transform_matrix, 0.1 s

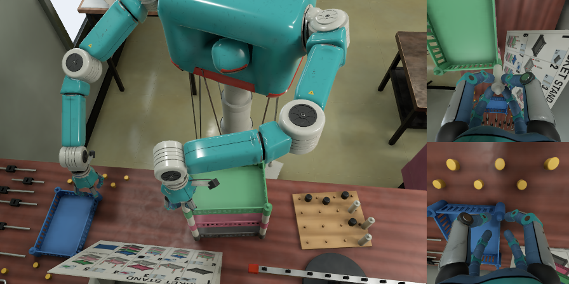R 555 -344 80, 11 -4 -99, 45 89 2, 35, tips 0 -24 123, 24 0 123, 0 25 123, -25 0 123. L 538 71 352, 0 0 -100, 39 92 0, 20, tips 0 17 121, 17 0 121, 0 -17 121, -16 0 121. Base. Camera 788 326 1168, -46 -27 -85, -42 91 -6
right matrix: -0.888 0.446 0.113 0.555 0.445 0.895 -0.039 -0.344 -0.118 0.016 -0.993 0.080; gripper: 0.035; thumb: 0.000 -0.024 0.123; index: 0.024 0.000 0.123; middle: 0.000 0.025 0.123; ring: -0.025 0.000 0.123
left matrix: -0.921 0.389 0.002 0.538 0.389 0.921 0.000 0.071 -0.002 0.001 -1.000 0.352; gripper: 0.020; thumb: 0.000 0.017 0.121; index: 0.017 0.000 0.121; middle: 0.000 -0.017 0.121; ring: -0.016 0.000 0.121
base: 0.000 0.000 0.000

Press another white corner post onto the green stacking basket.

right matrix: -0.888 0.446 0.113 0.555 0.445 0.895 -0.039 -0.344 -0.118 0.016 -0.993 0.079; middle: 0.000 0.024 0.123; ring: -0.024 0.000 0.123
left matrix: -0.921 0.389 0.001 0.538 0.389 0.921 0.000 0.071 -0.001 0.001 -1.000 0.352
